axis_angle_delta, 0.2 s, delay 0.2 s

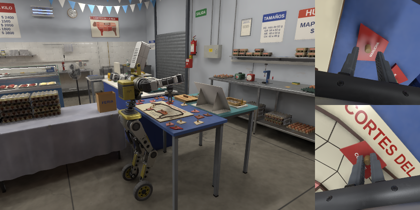R 427 12 84, 8 11 -99, 84 -54 0, 12. L 222 388 51, 0 0 -100, -16 99 0, 34. Base. Camera -660 -1717 629, 46 85 -27, 88 -48 -2

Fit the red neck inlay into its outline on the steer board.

right position: -2.2 9.6 0.0; rotation: 0.01 0.01 1.00 12.9; gripper: 0.0
left position: 0.0 0.0 0.0
base: 0.0 0.0 0.0
